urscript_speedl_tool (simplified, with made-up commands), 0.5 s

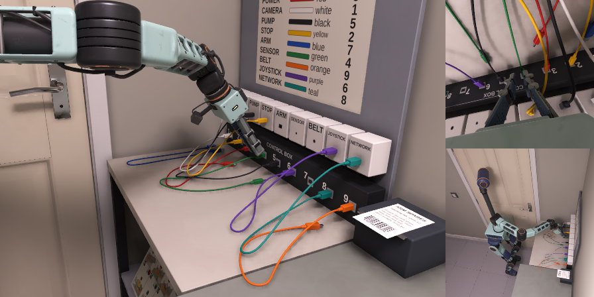R 90 332 972, 52 82 26, -45 0 89, 18. Base. Camera 405, 0 33 94, 100 -1 0

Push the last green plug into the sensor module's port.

speedl(in_tool([0.000, -0.046, -0.145, 0.00, 0.01, 0.02]), a=5)
rq_move(222)
set_base([0.000, 0.000, 0.000])
